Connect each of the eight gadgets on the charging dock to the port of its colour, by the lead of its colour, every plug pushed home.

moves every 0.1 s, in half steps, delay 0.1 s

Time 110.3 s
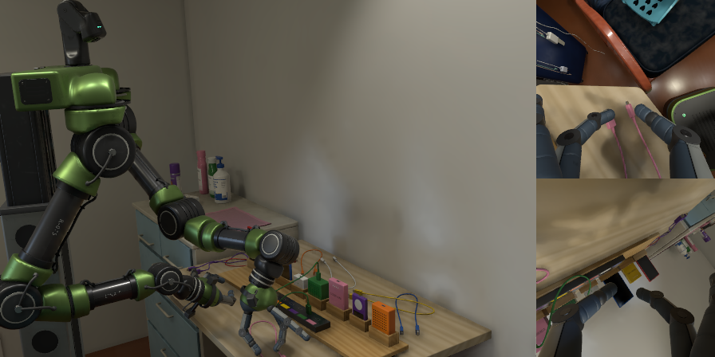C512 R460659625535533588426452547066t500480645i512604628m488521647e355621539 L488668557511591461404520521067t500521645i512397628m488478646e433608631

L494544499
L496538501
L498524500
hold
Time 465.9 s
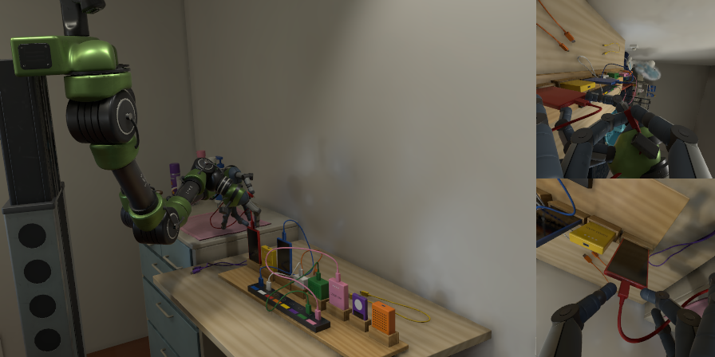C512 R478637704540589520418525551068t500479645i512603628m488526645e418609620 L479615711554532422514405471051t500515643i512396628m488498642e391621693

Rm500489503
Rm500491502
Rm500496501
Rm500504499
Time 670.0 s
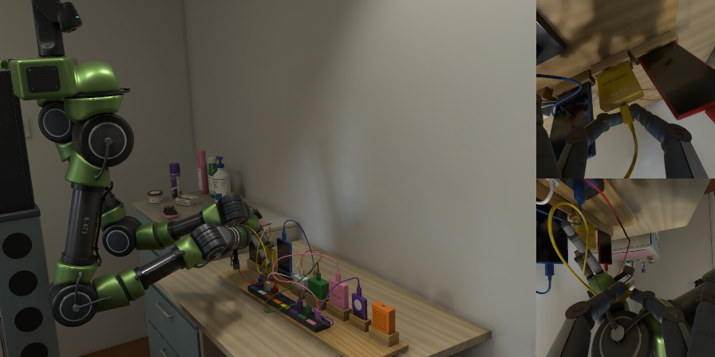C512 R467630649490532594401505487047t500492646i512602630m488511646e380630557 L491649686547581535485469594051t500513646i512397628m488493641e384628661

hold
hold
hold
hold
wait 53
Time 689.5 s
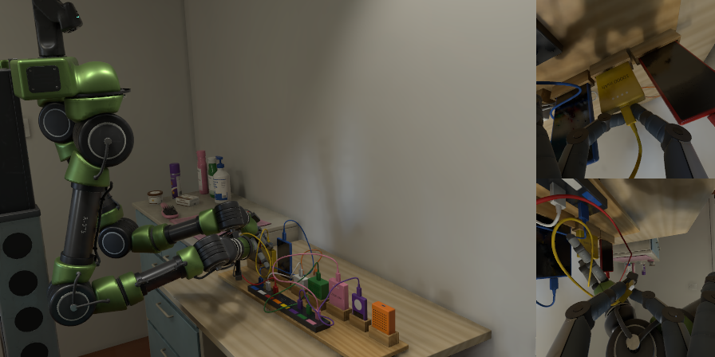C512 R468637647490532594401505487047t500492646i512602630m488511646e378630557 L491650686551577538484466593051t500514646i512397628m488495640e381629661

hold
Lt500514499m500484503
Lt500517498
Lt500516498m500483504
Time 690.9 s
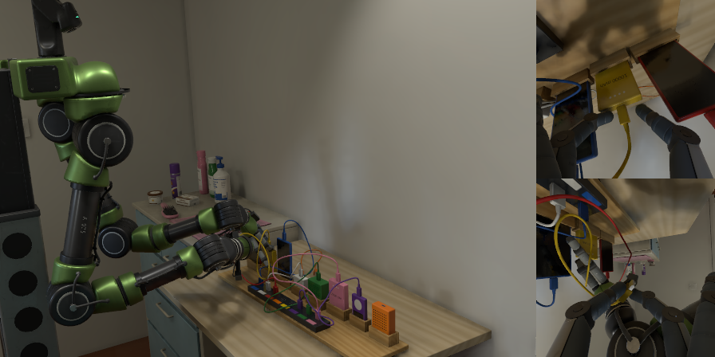C512 R468637647490532594401505487047t500492646i512602630m488511646e378630557 L490649686552577537483466593068t500522646i512397628m488477642e381629661

Lm500492504
Lm500493504
hold
Lm500491505
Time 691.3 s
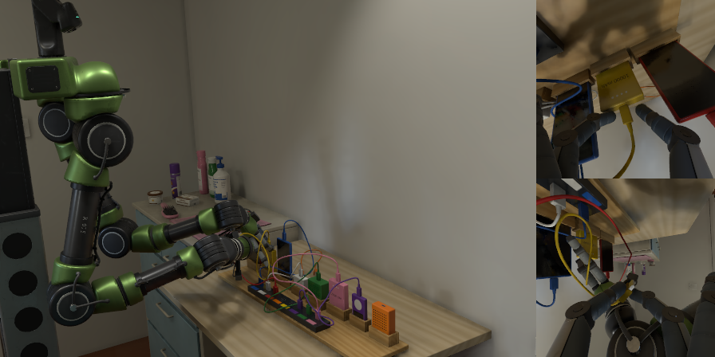C512 R468637647490532594401505488047t500492646i512602630m488511646e378630557 L490650686552577537484466593067t500522646i512397628m488481643e381629661

Lm500488505
L500504500495498508500m500484505
L500500498486496515500m500480504
L502494498478494522500m500477503
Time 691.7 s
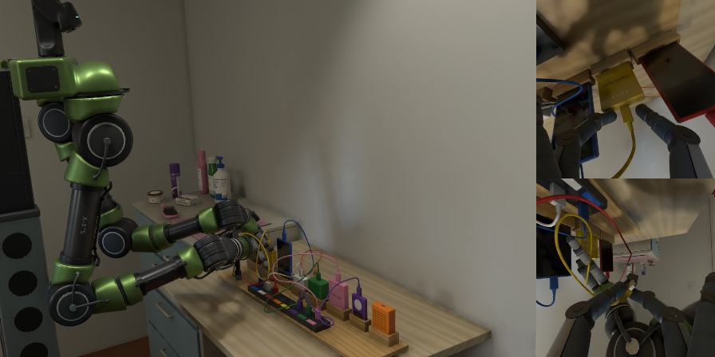C512 R468637647490532594401505488047t500492646i512602630m488511646e378630557 L490649686549580536484468593067t500522646i512397628m488480644e383629661

L502490496475494526500m500477503
L500492496480496522500m500479502
Lm500487501
L496498496m500496501
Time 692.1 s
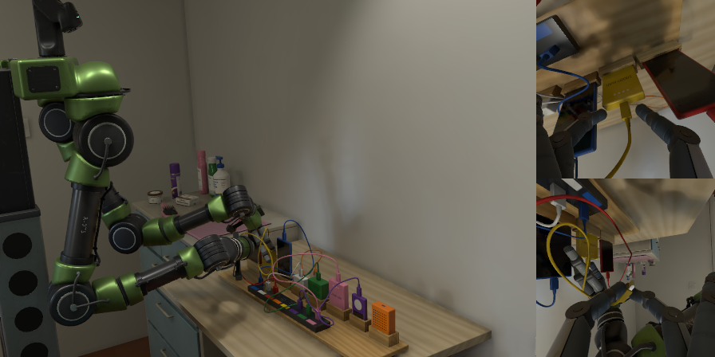C512 R468637647490532594401505488047t500492646i512602630m488511646e378630557 L491648685538589527484478596077t500522646i512397628m488460646e389626662

L496496498498500502500t500499500m500503500
hold
hold
hold
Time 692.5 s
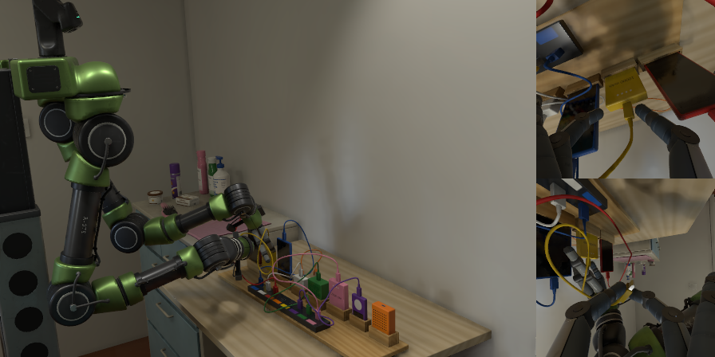C512 R468637647490532594401505488047t500492646i512602630m488511646e378630557 L490648685537589526484479596075t500521646i512397628m488463646e390626662

Lt500491499m500501501
Lm500511503
Lm500524495
Lt500492499m500524494
Lt500489499m500524493
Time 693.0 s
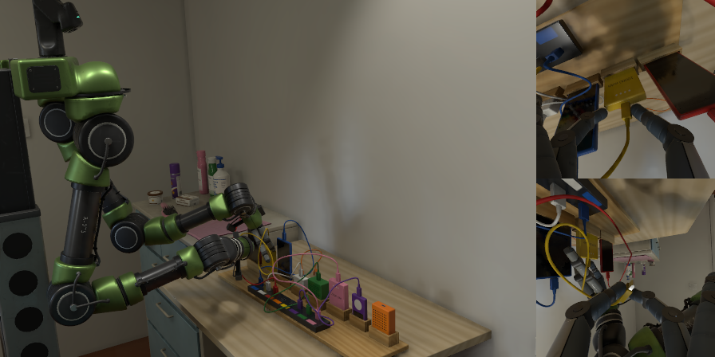C512 R468637647490532594401505487047t500492646i512602630m488511646e378630557 L490648685537589526484479596065t500516646i512397628m488470648e390626662

Lt500485497m500523492
Lt500489497m500521489
Lt500491496m500521489
Lt500493495
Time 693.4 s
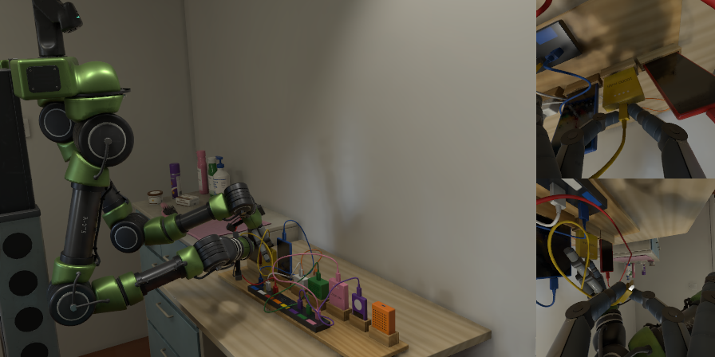C512 R468637647490532594401505487047t500492646i512602630m488511646e378630557 L490648685537589526484478596051t500511647i512397628m488489642e390626662

Lt500493494
Lt500492493
Lt500490492
Lt500488493
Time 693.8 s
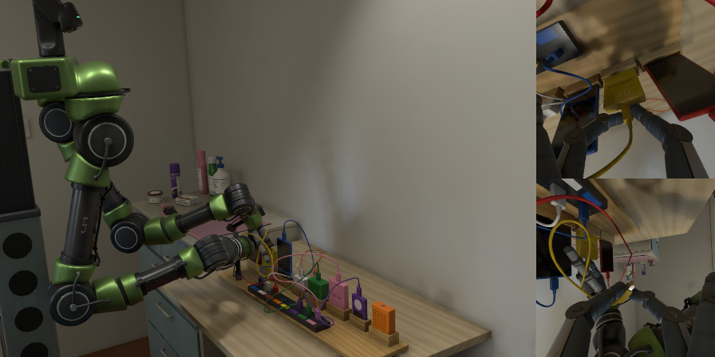C512 R468637647490532594401505488047t500492646i512602630m488511646e378630557 L491648685537589526484479596053t500515645i512397628m488493640e390626662

hold
hold
L498500500
L498504500
L498508500
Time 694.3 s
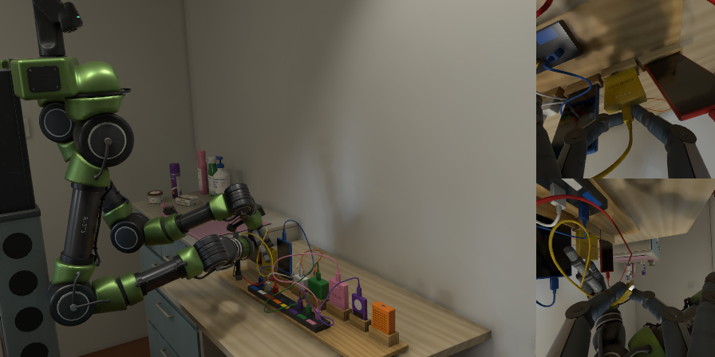C512 R468637647490532594401505488047t500492646i512602630m488511646e378630557 L491648685537589526484479596053t500515644i512397628m488493640e390626662

L498510500
L496510500
L496512500
hold
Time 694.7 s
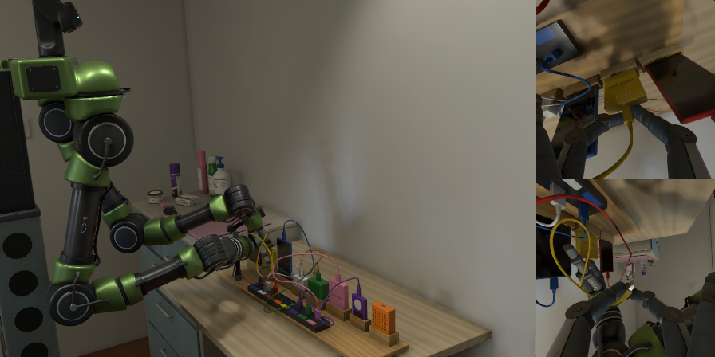C512 R468637647490532594401505487047t500492646i512602630m488511646e378630557 L490649685537589526484478596053t500515644i512397628m488494639e389626662

L500512500
Lt500496503
L498512500t500493504
Lt500488503
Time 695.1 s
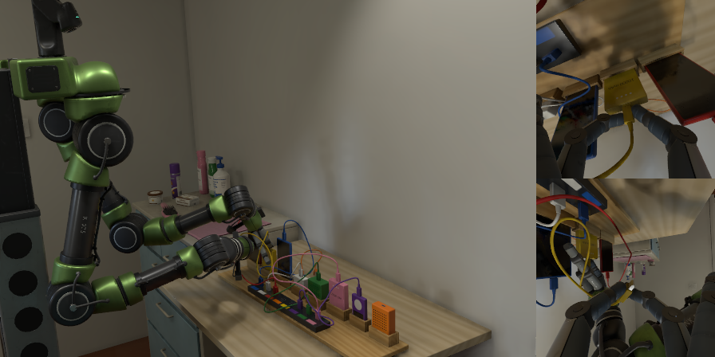C512 R468637647490532594401505487047t500492646i512602630m488511646e378630557 L491649685538589526484478596054t500517645i512397628m488495639e390626662

L496514500t500487502
L498508500t500482497
L500502500t500480492
L500502500t500484491
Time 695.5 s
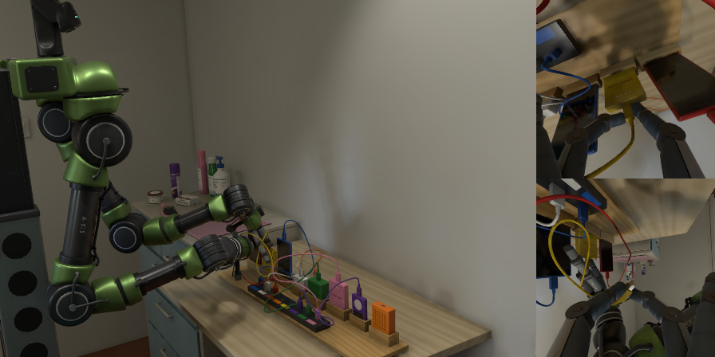C512 R468637647490532594401505488047t500492646i512602630m488511646e378630557 L490648685538589527484477596053t500515651i512397628m488494640e390626662

Lt500492493
Lt500496494
Lt500496494
Lt500492492
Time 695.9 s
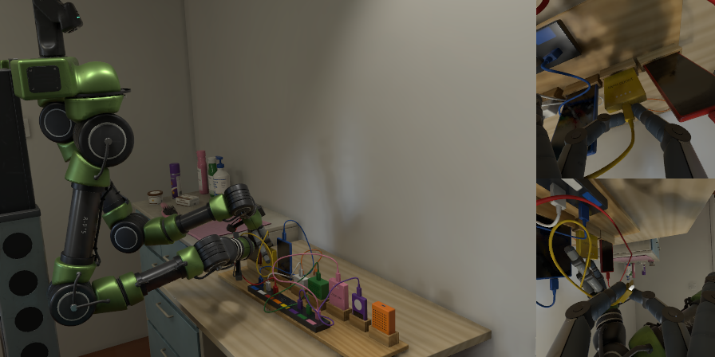C512 R468637647490532594401505488047t500492646i512602630m488511646e378630557 L491649685537589526484478596055t500517647i512397628m488495639e390626662

Lt500486491
Lt500480491
hold
Lt500506503m500484503
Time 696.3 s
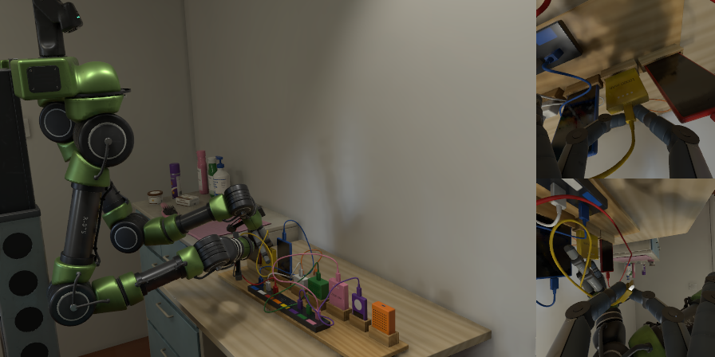C512 R468637647490532594401505488047t500492646i512602630m488511646e378630557 L490649685537589526484479596054t500516644i512397628m488495639e390626662

Lt500512505m500484503
Lt500517505m500484503
Lt500508502m500485502
Lt500497499m500495503
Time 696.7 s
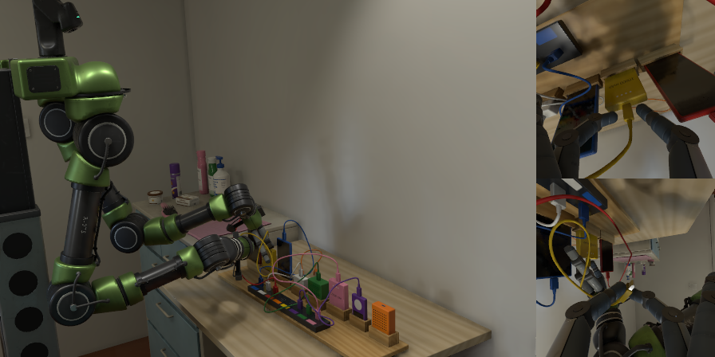C512 R468637647490532594401505488047t500492646i512602630m488511646e378630557 L490649685537589526484479596074t500528648i512397628m488479642e390626662

Lt500492497m500501503
Lm500504503
Lm500504502
Lm500505502
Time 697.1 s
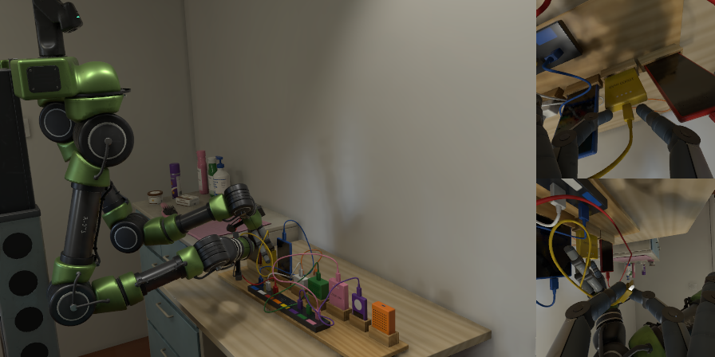C512 R468637647490532594401505487047t500492646i512602630m488511646e378630557 L490649685537589526484479596068t500522646i512397628m488477646e390626662

Lt500499500m500505502
Lm500505502
Lm500502501
Lm500499499
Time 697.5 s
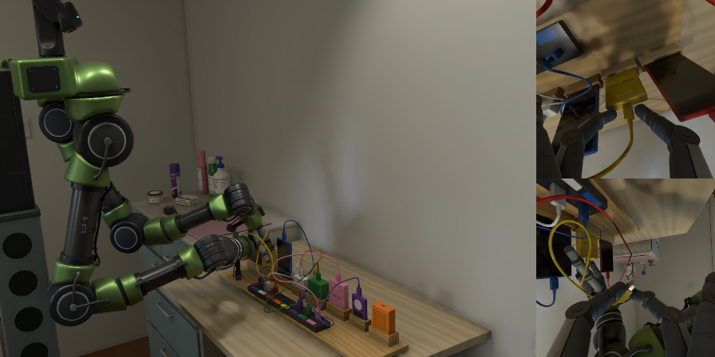C512 R468637647490532594401505488047t500492646i512602630m488511646e378630557 L490648685537589526484479596065t500521646i512397628m488482648e390626662

Lm500495498
L498498500m500491497
L490482495m500490497
L485464490m500494499
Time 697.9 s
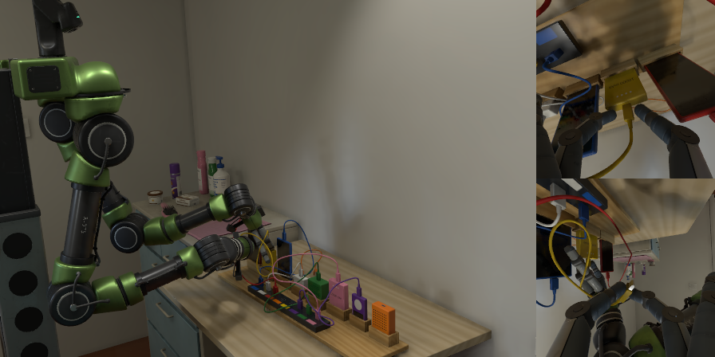C512 R468637647490532594401505487047t500492646i512602630m488511646e378630557 L490648685537589526484479596067t500521646i512397628m488478645e390626662

L477444486502500500500m500501501
L473432485504500502500m500504502
L471420487508500505500m500505502
L473414491511500507500
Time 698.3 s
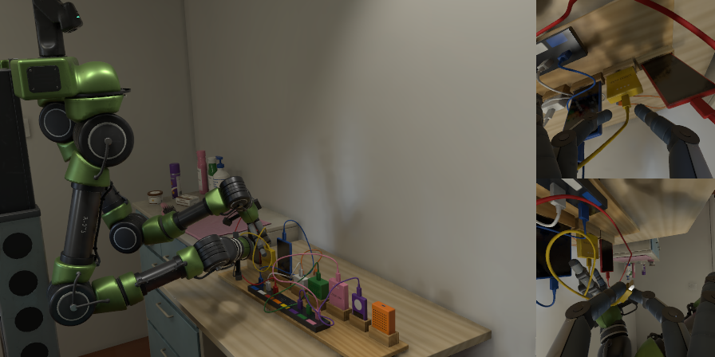C512 R468637647490532594401505487047t500492646i512602630m488511646e378630557 L487639683537589527485477596067t500521646i512397628m488476646e390626661

L476414496511500507500
L478418498511500509500
L478428498511500507500
L482438498509498507500
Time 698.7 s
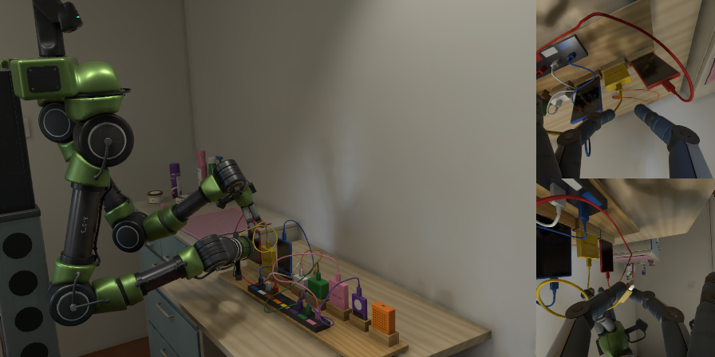C512 R468637647490532594401505488047t500492646i512602630m488511646e378630557 L483625682533589533486470594066t500521646i512397628m488479647e394624659

L486460499508498505500
hold
hold
hold
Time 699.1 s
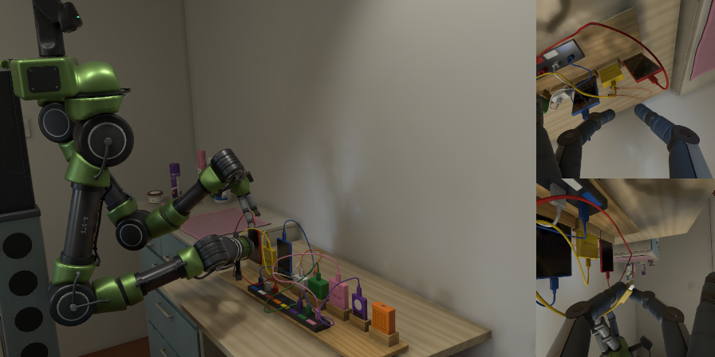C512 R468637647490532594401505488047t500492646i512602630m488511646e378630557 L481618682530588537486466593066t500521646i512397628m488479647e396623658

hold
hold
hold
hold
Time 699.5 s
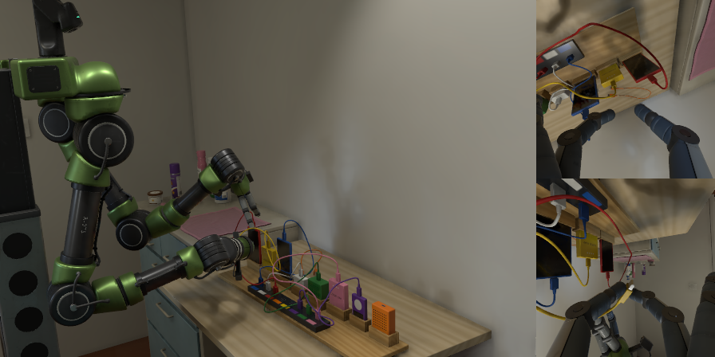C512 R468637647490532594401505488047t500492646i512602630m488511646e378630557 L481618682530588537486466593066t500521646i512397628m488479647e396623658

hold
hold
hold
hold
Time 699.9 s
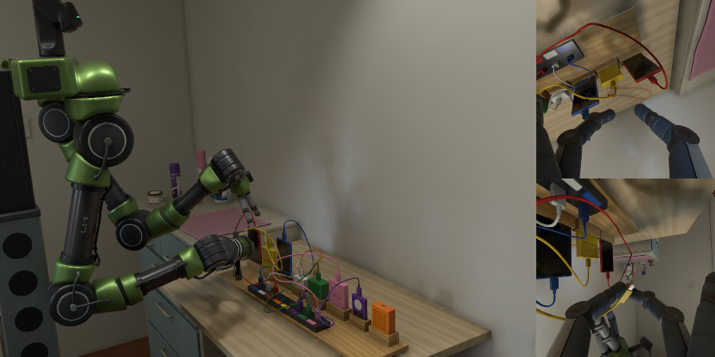C512 R468637647490532594401505488047t500492646i512602630m488511646e378630557 L481618682530588537486466593066t500521646i512397628m488479647e396623658

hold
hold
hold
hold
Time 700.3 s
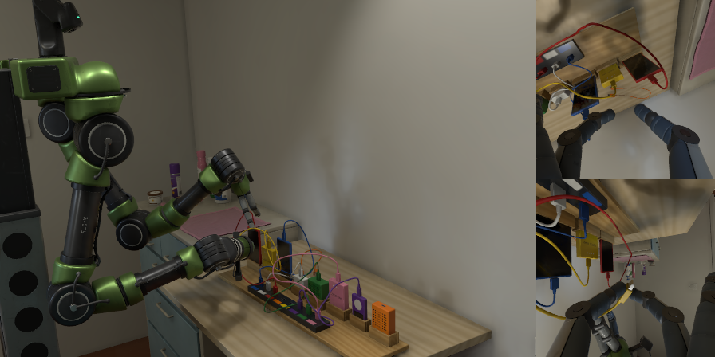C512 R468637647490532594401505488047t500492646i512602630m488511646e378630557 L481619682530588537486466593066t500521646i512397628m488479647e396623658

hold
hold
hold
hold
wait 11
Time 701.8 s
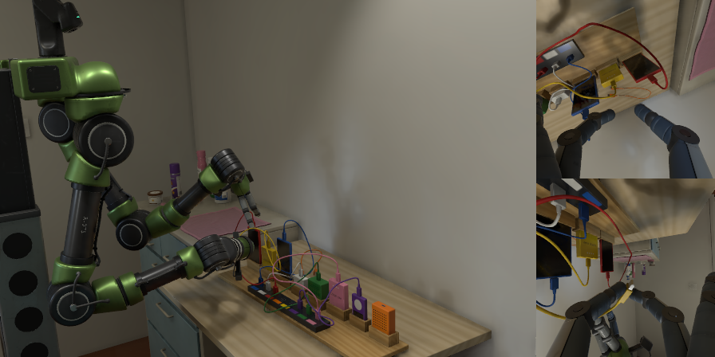C512 R468637647490532594401505488047t500492646i512602630m488511646e378630557 L481619682530588537486466593066t500521646i512397628m488479647e396623658

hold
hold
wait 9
R473490489489498491500 L492474501490506495500
R452476481482498484500 L486448497479514490500
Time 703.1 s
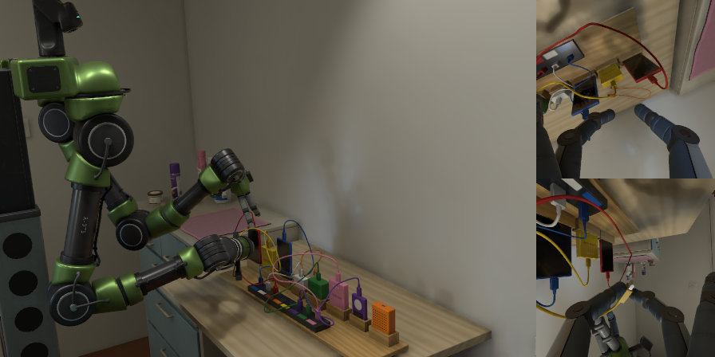C512 R468637647490533594401506487047t500492646i512602630m488511646e378630557 L481618682531588536487467593066t500521646i512397628m488479647e396623658

R446444476483510474500 L480414480467532485500
R460412478495522469500 L476396457462552482500
R491396487515534467500 L478392437470564483500
R522398498535538471500 L483400430481566486500
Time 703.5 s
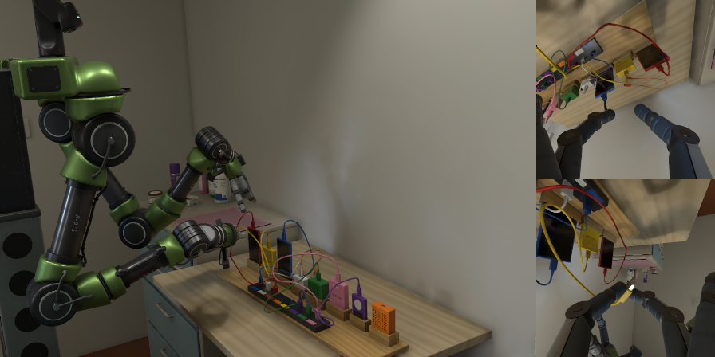C512 R461625643506539592402521497047t500492646i512602630m488511646e369625548 L478602675545589508509486599066t500521646i512397628m488479647e398622660

R539412510547532473500 L485414428495562489500
R539430516551520471500 L487430430503556492500
R534448520551512469500 L483442434509550493500
R540468518547510471500 L482462438509546495500
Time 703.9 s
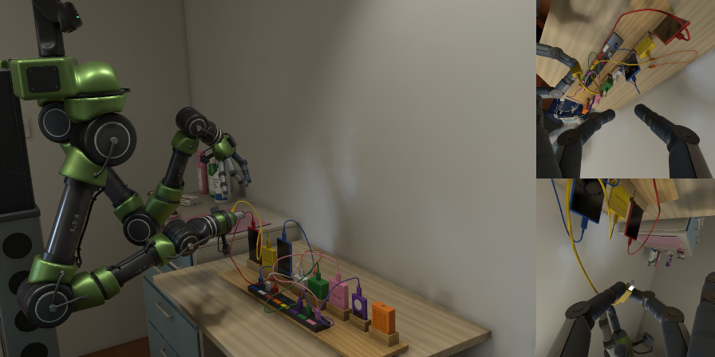C512 R468612645523513596407533517047t500492646i512602630m488511646e370624544 L476590664549587492538487591066t500521646i512397628m488479647e401620659

R561492512543510476500 L484502440508540503500
R570510507532510483500 L491536449507530507500
R556516506519506490500 L502554464505518509500
R532510503 L506548481
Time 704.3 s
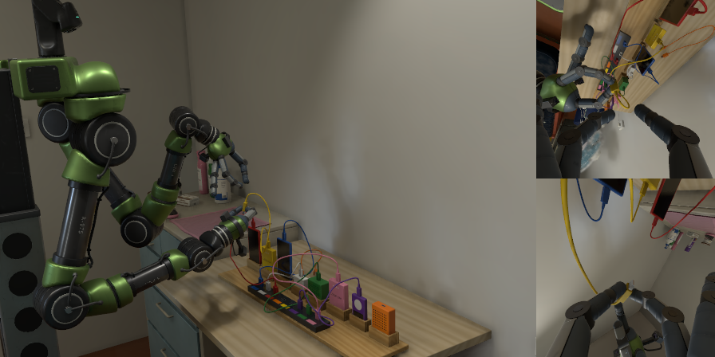C512 R478610647528488595414540531047t500492646i512602630m488511646e376628548 L474591654545588486558483580066t500521646i512397628m488479647e400620656

L503530492500504502500
hold
hold
hold
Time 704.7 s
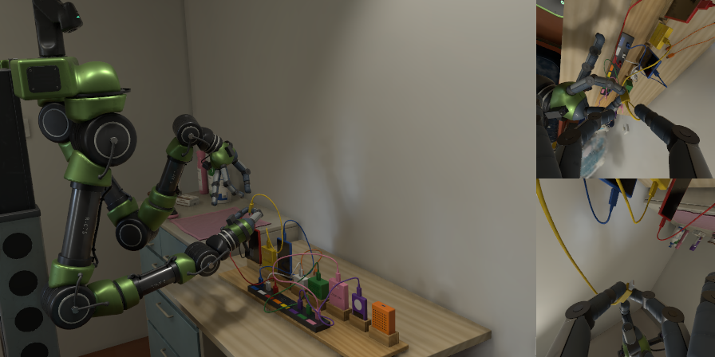C512 R481611647529485594414540533047t500492646i512602630m488511646e379629551 L475596652543589486560483578066t500521646i512397628m488479647e396622656

R500500500
hold
L498498500
L498498500
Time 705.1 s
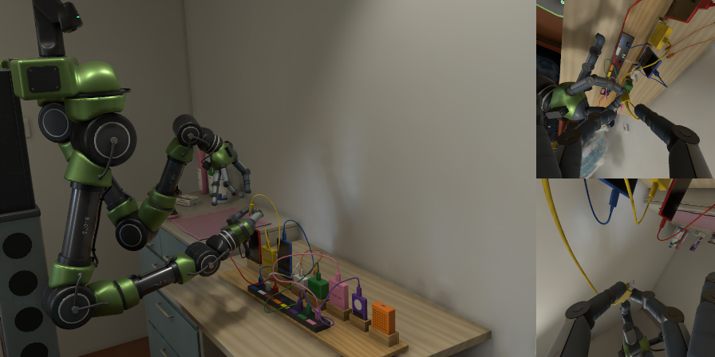C512 R481611647529485594414540533047t500492646i512602630m488511646e379629551 L475596652543589485560483578066t500521646i512397628m488479647e396623656

hold
hold
L504514498498500500500
L510528497496500502500
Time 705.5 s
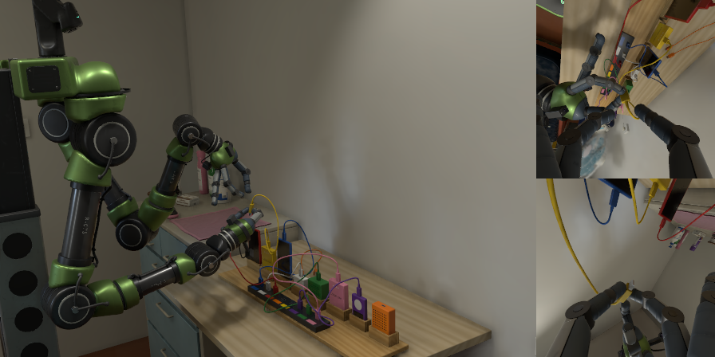C512 R481611647529485594414540533047t500492646i512602630m488511646e379629551 L476596652543589485560483578066t500521646i512397628m488479647e396622656

L514538497494502501500
L514538497494502501500
L513534495
L511530495
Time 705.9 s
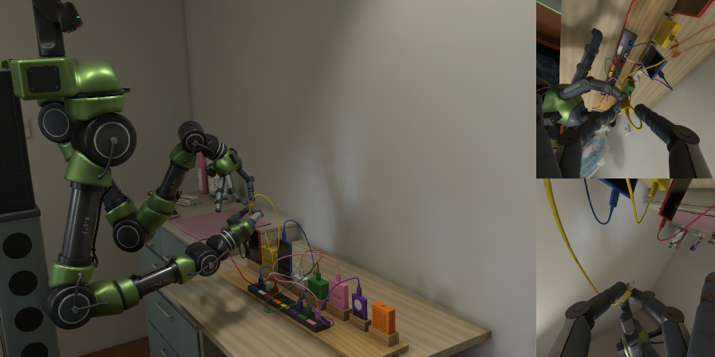C512 R481611647529485594414540533047t500492646i512602630m488511646e379629551 L478602652542589482561487578066t500521646i512397628m488479647e394624657

L506520497
hold
L498502500
hold
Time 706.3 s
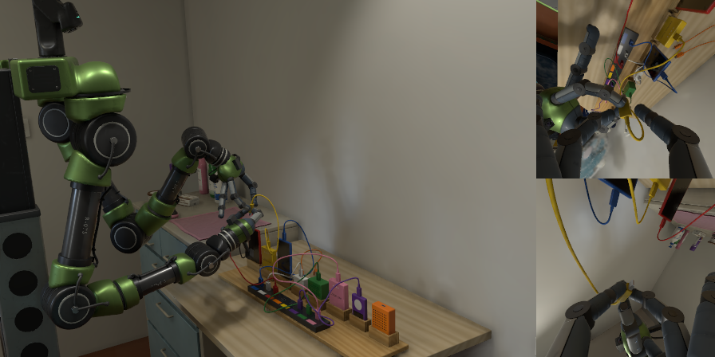C512 R481611647529485594414540533047t500492646i512602630m488511646e379629551 L480606651542589482561487578066t500521646i512397628m488479647e391625658

hold
Lt500493500m500518496
Lm500523491
Lm500522490
Lt500496499m500521488
